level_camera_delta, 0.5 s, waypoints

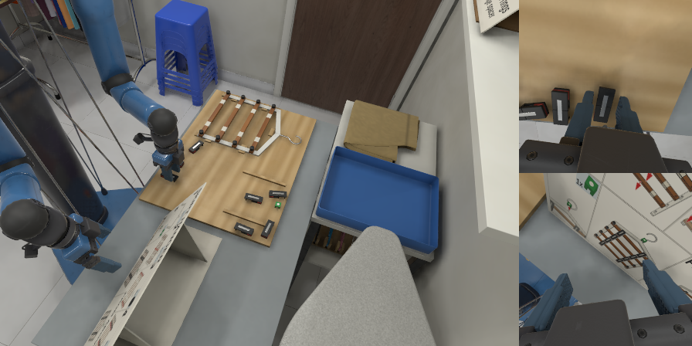R -303 784 356, 40 90 16, 49 -6 -87, 94. L -210 874 670, 0 100 0, -40 0 -92, 32. Base. Camera 920, 7 78 62, 100 -8 0

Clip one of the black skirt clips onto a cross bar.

R500500500 L500512500501501499468 B500500500
